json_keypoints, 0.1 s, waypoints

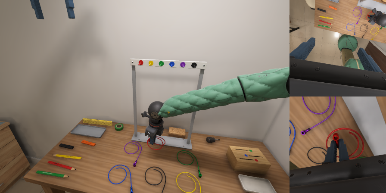R 707 91 95, 4 9 -100, 92 -38 0, 8. L 601 416 690, 0 0 -100, 0 -100 0, 110. Camera 152 23 650, 88 18 -45, 20 -98 0
{"right": {"points": [702.6, 80.7, 214.7, 694.3, 96.5, 95.2, 719.9, 85.9, 95.3]}, "left": {"points": [601.1, 415.7, 810.4, 601.0, 350.5, 690.5, 600.9, 480.5, 690.3]}}

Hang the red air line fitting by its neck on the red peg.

{"right": {"points": [674.0, 67.4, 269.1, 687.0, 104.5, 155.3, 703.6, 93.4, 155.3]}, "left": {"points": [601.7, 415.5, 810.4, 601.7, 350.4, 690.4, 601.6, 480.4, 690.3]}}
